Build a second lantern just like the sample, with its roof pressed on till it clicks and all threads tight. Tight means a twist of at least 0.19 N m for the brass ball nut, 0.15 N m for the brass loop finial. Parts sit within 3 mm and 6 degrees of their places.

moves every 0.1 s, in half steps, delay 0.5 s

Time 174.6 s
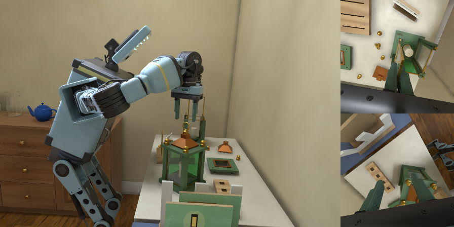C514 R518563481501600500408501539056e455542450 L544582663499600500502500600004e479544700

L500552500
L500568500
L500578500
L500580500
L500580500500500498500
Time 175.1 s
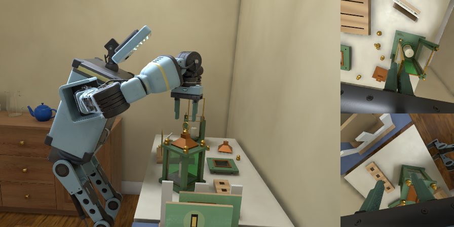C514 R518563481501600500408501539056e455542450 L544586663499600500502500600004e479545701

L500578500e495526507
L500572500e498522502
L500562500
L500544500
L500528500
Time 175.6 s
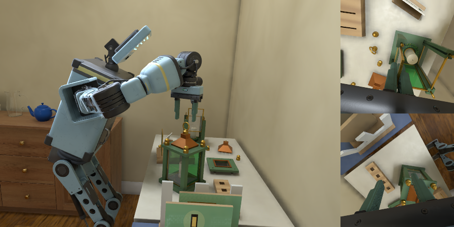C514 R518563481501600500408501539056e455542450 L544606663499600501502499600004e478554703

L500518500
L500514500
L500506500
hold
hold
